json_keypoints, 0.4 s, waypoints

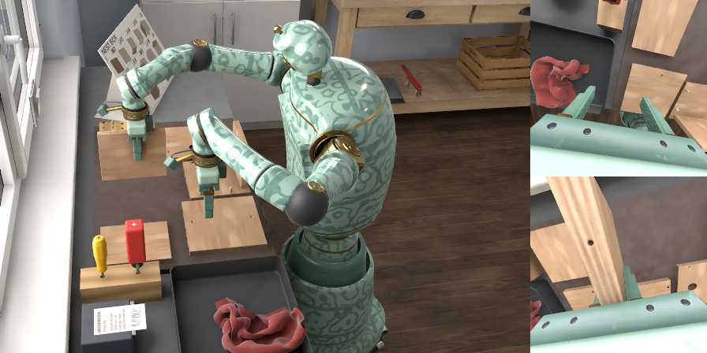R 598 -16 187, 1 2 -100, 3 -100 -2, 18. L 441 279 237, 0 0 -100, -1 -100 0, 80. Base. Camera 586 1482 1215, -19 -78 -59, -98 19 6
{"right": {"points": [596.5, -18.5, 306.6, 597.3, 3.2, 187.0, 598.6, -34.6, 186.2]}, "left": {"points": [440.8, 278.6, 356.7, 440.0, 229.0, 236.6, 441.1, 328.5, 236.7]}, "base": [0.0, 0.0, 0.000]}

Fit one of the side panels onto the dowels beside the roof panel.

{"right": {"points": [568.6, -14.1, 305.2, 564.5, -1.6, 185.4, 573.2, -20.1, 185.0]}, "left": {"points": [440.2, 279.0, 357.0, 439.8, 229.3, 237.0, 440.9, 328.8, 237.1]}, "base": [0.2, -0.1, 0.000]}
